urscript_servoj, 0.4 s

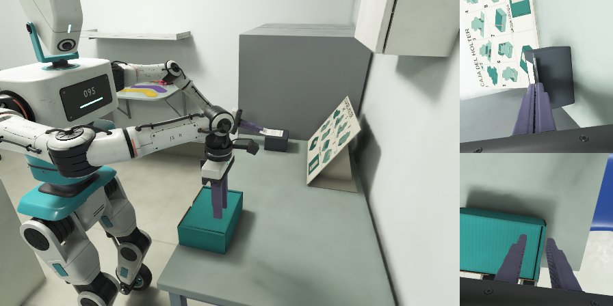R joints 88 14 -84 57 85 -94 42, 591 -113 152, 0 0 -100, -1 -100 0, 34. L joints 81 73 -136 65 87 40 -70, 582 622 84, 97 1 -24, -24 0 -97, 0. Torso joints 376. Base. Camera 777 -693 650, -23 85 -47, 97 26 0
servoj([1.5355, 0.2486, -1.4578, 0.9880, 1.4827, -1.6376, 0.7417]) # right
rq_move(187) # right
servoj([1.4056, 1.2749, -2.3809, 1.1341, 1.5266, 0.6923, -1.2262]) # left
rq_move(255) # left
set_torso([0.376])
set_base([0.000, 0.000, 0.0000])

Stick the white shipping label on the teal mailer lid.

servoj([1.5378, 0.2497, -1.4568, 0.9904, 1.4838, -1.6400, 0.7428]) # right
servoj([1.4428, 1.4146, -2.2367, 1.2626, 1.3785, 0.5488, -1.2249]) # left
rq_move(254) # left
set_torso([0.375])
